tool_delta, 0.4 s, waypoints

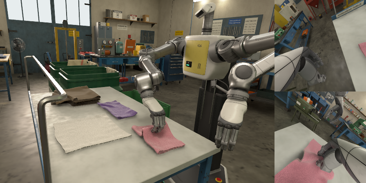R 106 386 772, 0 100 -1, 52 -1 -85, 3, tips 18 45 132, 27 63 135, 7 65 135, -11 60 132. L 308 315 554, 9 98 15, 53 -17 83, 31, tips 15 -27 134, 25 -74 136, 7 -75 136, -11 -75 132. Base. Camera 1236, 1 26 96, 100 -4 0

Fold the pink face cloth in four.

R500500476502500500497t504531484i496481492m499488495r500500500 L500500500500500500499t500500500i500500500m500501500r500500500 B500500500
